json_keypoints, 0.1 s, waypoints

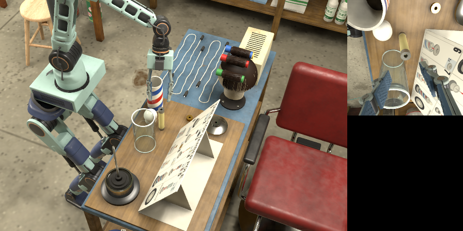R 445 -4 214, 11 -36 -93, 95 31 0, 60. Base. Camera 900 -1014 1446, -23 59 -77, 93 38 1
{"arm": {"points": [431.5, 38.9, 325.0, 407.4, -16.5, 213.9, 483.0, 8.6, 213.6]}, "base": [0.0, 0.0, 0.000]}

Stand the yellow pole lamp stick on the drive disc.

{"arm": {"points": [429.3, 47.2, 307.6, 408.6, -9.1, 196.3, 483.2, 18.9, 196.8]}, "base": [-0.1, 0.1, 0.000]}
